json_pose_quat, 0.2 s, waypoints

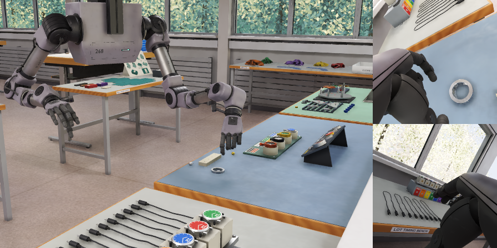R 363 -301 190, 61 13 -78, 79 -16 59, 96, tips 15 -12 123, 26 105 124, 5 106 125, -16 106 122, -40 102 103. L 591 211 73, 0 0 -100, -69 72 0, 36, tips 15 -12 114, 24 -81 115, 5 -44 74, -11 -40 66, -27 -38 59. Base. Camera 1738 -786 563, -79 56 -24, 58 82 1
{"right": {"position": [0.363, -0.301, 0.190], "rotation": [0.163, 0.705, 0.628, 0.286], "gripper": 0.096, "thumb": [0.015, -0.012, 0.123], "index": [0.026, 0.105, 0.124], "middle": [0.005, 0.106, 0.125], "ring": [-0.016, 0.106, 0.122], "little": [-0.040, 0.102, 0.103]}, "left": {"position": [0.591, 0.211, 0.073], "rotation": [0.001, 0.374, -0.928, 0.002], "gripper": 0.036, "thumb": [0.015, -0.012, 0.114], "index": [0.024, -0.081, 0.115], "middle": [0.005, -0.044, 0.074], "ring": [-0.011, -0.040, 0.066], "little": [-0.027, -0.038, 0.059]}, "base": [0.000, 0.000, 0.000]}

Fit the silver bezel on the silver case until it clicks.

{"right": {"position": [0.363, -0.300, 0.190], "rotation": [0.163, 0.704, 0.629, 0.286]}, "left": {"position": [0.596, 0.190, 0.062], "rotation": [0.000, 0.374, -0.928, 0.002], "ring": [-0.011, -0.040, 0.065]}}
